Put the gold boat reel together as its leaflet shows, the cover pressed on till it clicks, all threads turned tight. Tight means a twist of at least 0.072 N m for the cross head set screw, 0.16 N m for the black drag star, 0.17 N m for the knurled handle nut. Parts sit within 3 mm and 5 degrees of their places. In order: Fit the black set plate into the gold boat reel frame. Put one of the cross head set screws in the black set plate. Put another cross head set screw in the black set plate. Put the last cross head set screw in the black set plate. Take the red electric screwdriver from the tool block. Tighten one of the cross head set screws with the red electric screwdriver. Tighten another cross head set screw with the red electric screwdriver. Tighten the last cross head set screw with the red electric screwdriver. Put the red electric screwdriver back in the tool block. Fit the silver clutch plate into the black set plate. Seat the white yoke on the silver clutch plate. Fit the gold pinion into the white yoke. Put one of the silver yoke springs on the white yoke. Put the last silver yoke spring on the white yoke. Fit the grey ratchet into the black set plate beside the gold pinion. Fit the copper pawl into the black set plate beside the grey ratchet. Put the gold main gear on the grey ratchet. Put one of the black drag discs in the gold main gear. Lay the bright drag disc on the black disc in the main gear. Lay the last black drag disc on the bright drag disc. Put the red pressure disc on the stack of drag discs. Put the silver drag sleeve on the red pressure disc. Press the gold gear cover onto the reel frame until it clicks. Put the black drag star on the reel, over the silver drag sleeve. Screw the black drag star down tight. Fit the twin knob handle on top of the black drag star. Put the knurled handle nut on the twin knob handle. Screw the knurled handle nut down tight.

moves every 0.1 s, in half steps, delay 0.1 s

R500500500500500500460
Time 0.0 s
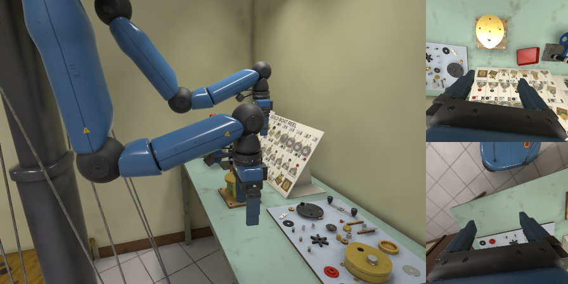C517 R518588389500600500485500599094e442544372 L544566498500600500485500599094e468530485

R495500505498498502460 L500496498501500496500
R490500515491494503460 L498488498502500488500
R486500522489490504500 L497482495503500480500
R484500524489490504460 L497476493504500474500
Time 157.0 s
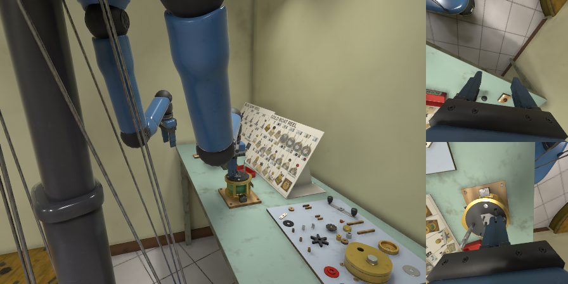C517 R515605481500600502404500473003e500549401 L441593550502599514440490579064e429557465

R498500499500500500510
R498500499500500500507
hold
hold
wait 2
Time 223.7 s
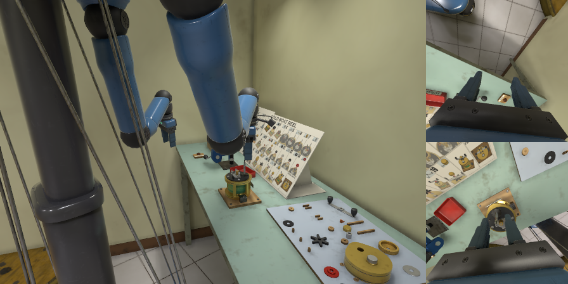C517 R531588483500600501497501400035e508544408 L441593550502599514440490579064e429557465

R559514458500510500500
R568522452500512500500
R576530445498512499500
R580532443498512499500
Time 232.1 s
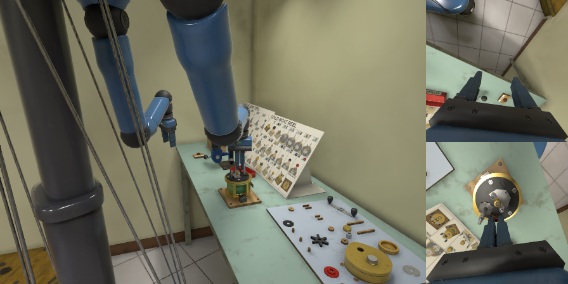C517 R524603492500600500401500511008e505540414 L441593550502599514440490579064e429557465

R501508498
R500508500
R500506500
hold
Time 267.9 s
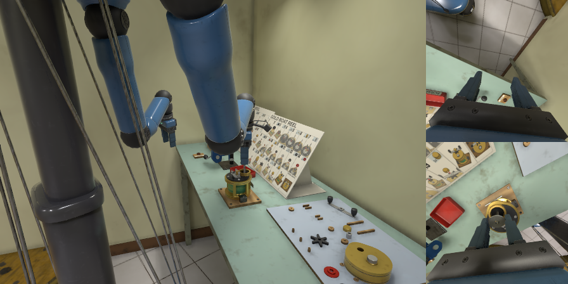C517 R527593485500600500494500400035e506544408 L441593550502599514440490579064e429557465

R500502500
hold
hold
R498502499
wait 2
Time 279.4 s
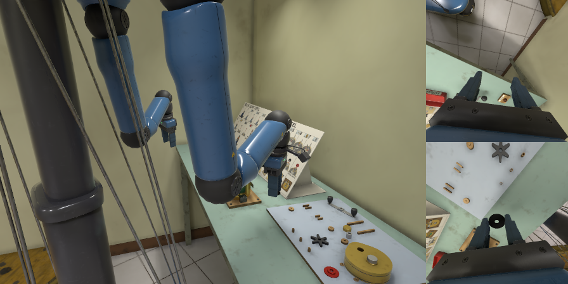C517 R546600438500600500455500411034e501558372 L441593550502599514440490579064e429557465

R462470596500476500500
R460470595502476501500
R463470594502476501500
R464470593502478501500
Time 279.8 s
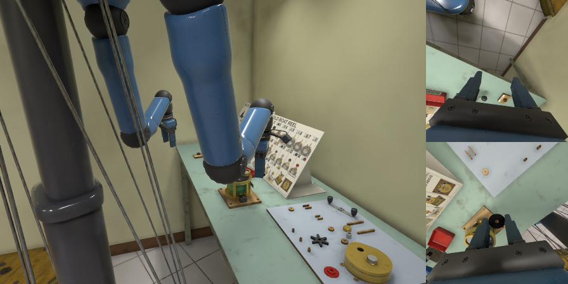C517 R537594460500600500473500404034e505554387 L441593550502599514440490579064e429557465

R467474585502480501500
R470478575502480501500
R475484562500484500500
R481490549500488500500
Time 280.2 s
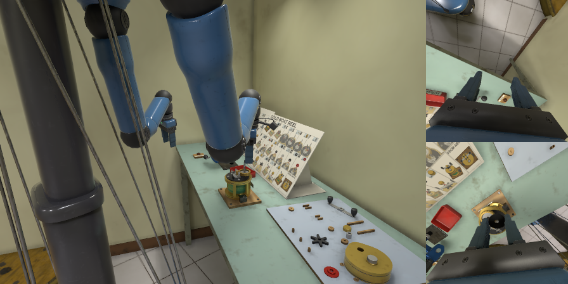C517 R530588480500600499489499401034e507546405 L441593550502599514440490579064e429557465

R486502531502492501500
R493512517503496499500
R496510507
R499502502
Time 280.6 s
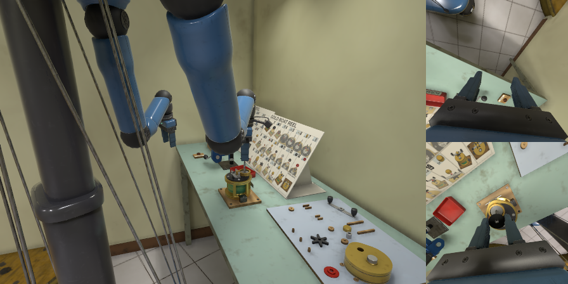C517 R528590484500600500493500400034e506544408 L441593550502599514440490579064e429557465

hold
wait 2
R500502500
R500504500
R500506500
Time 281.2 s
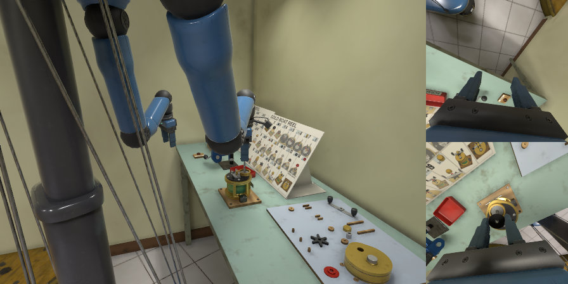C517 R528590485500600500493500400034e506544408 L441593550502599514440490579064e429557465

R500508500
R501510498
R501510498
R500510500
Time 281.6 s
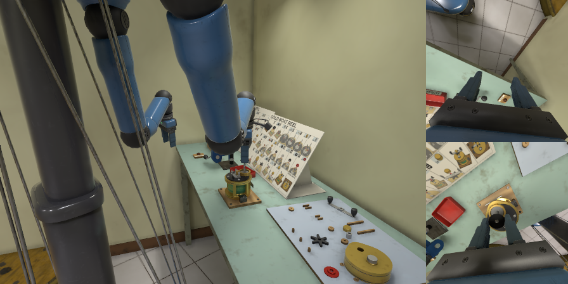C517 R528592485500600500493500400034e506544408 L441593550502599514440490579064e429557465

R500510500
R498510499
R500500500
hold
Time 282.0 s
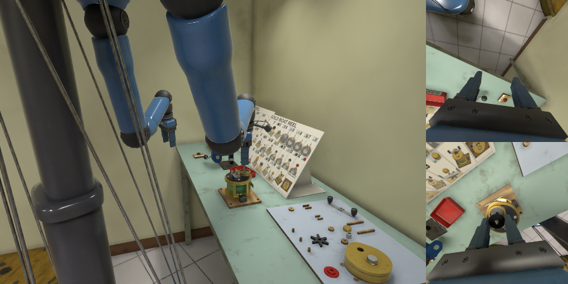C517 R528593485500600500493500400034e506544408 L441593550502599515440490579064e429557465

hold
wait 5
R500502500
hold
R497502501
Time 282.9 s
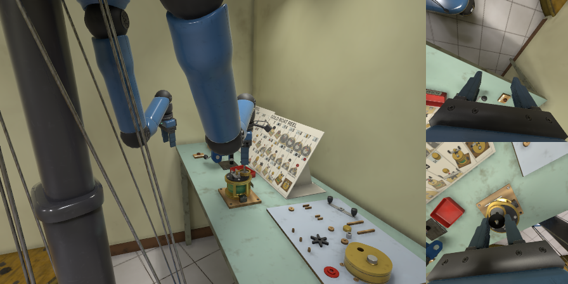C517 R528593485500600500493500400034e506544408 L441593550502599514440490579064e429557465

R498502499
hold
hold
R501498498
hold
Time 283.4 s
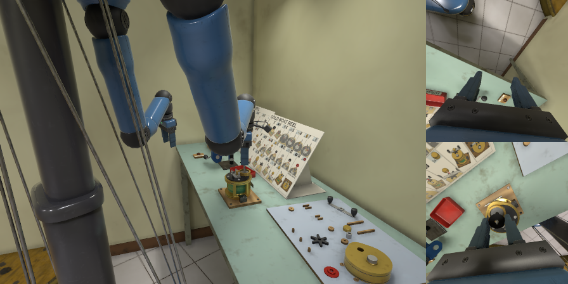C517 R528594485500600500493500400034e506544408 L441593550502599514440490579064e429557465

R503500499
hold
R502500501
R501500503
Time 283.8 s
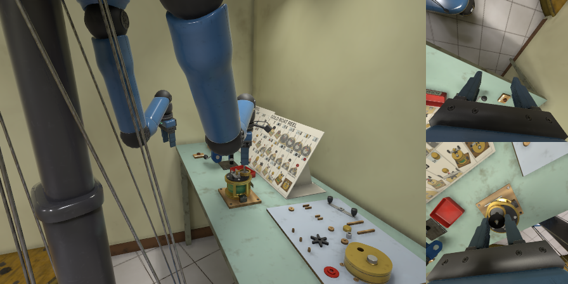C517 R528593485500600500493500400034e506544408 L441593550502599514440490579064e429557465

hold
R499500502
R497500501
hold
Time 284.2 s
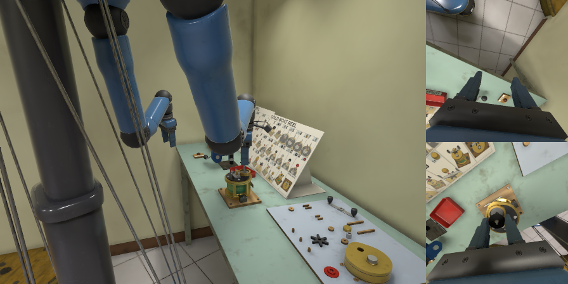C517 R528594485500600500493500400034e506544408 L441593550502599514440490579064e429557465

R499498497
R500498496
R502500497
R502504501
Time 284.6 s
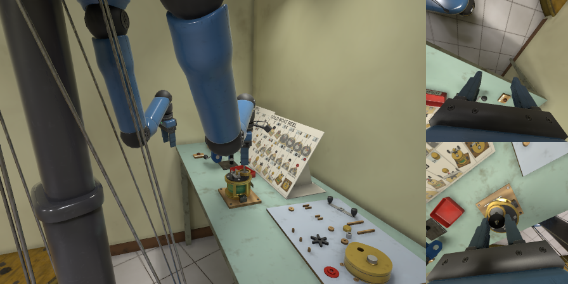C517 R528593484500600501493501400034e506545408 L441593550502599514440490579064e429557465

R502508501
R500510500
R500510500
R500510500
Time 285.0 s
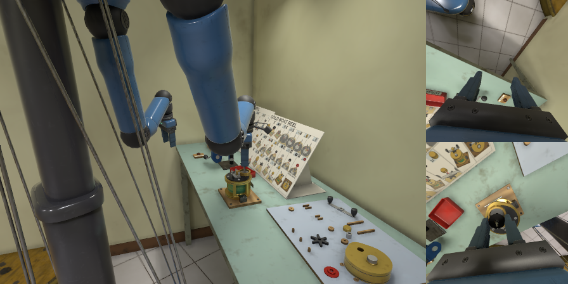C517 R528595485500600500493500400034e506544408 L441593550502599514440490579064e429557465

R500510500
R500510500
R500510500
R500508500
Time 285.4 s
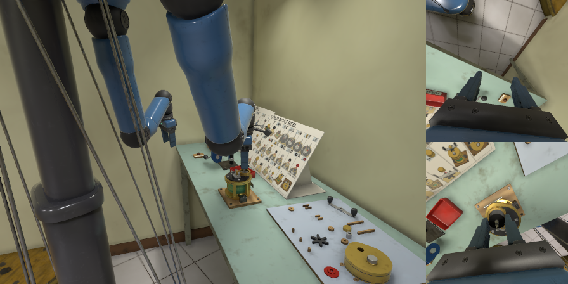C517 R528598485500600500493500400034e506545408 L441593550502599514440490579064e429557465

R500508500
R500510500
R500510500
R500508500
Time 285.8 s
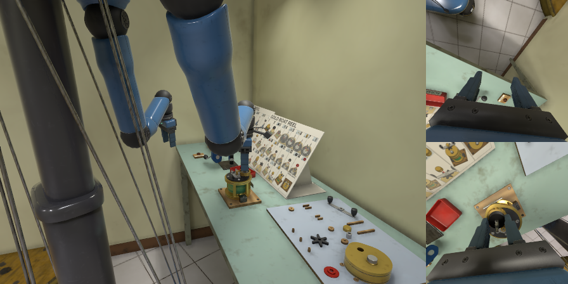C517 R528600485500600500493500400034e506545408 L441593550502599514440490579064e429557465

R500508500
R500510500
R500510500
hold
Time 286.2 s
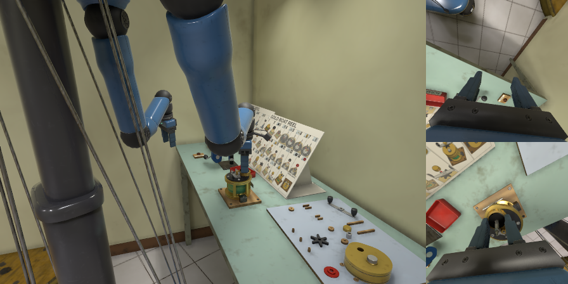C517 R528602485500600500493500400034e506545407 L441593550502599514440490579064e429557465

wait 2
R500498500500500500510
R500498500500500500507
R500500500
hold
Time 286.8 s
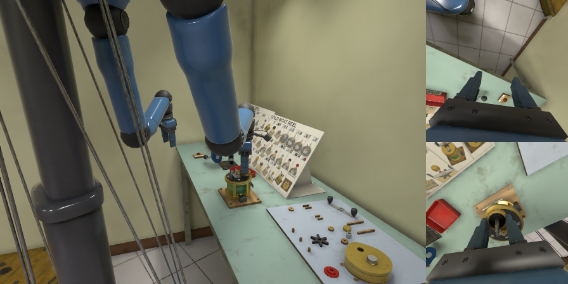C517 R528602485500600500493500400044e506545408 L441593550502599514440490579064e429557465

R500488500
R500468500
R500452500
R500444500
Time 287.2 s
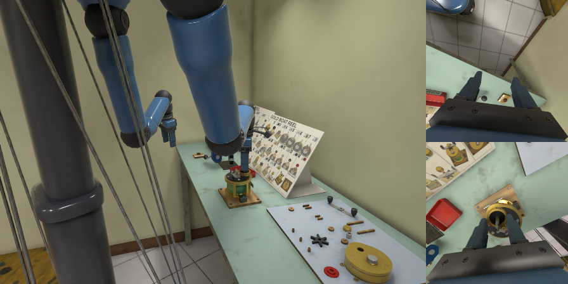C517 R528598485500600500493500400041e506545408 L441593550502599514440490579064e429557465

R502448492
R508462479499504502500
R514482464499508502500
R521498452498512499500
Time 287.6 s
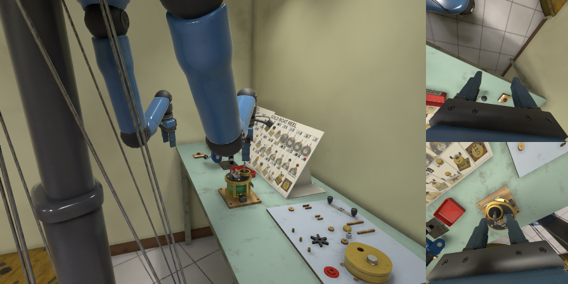C517 R529588482500600500491500400041e507545407 L441593550502599514440490579064e429557465

R528510437498514499500
R534518422500518500500
R537522413500520500500
R537524408500520500500
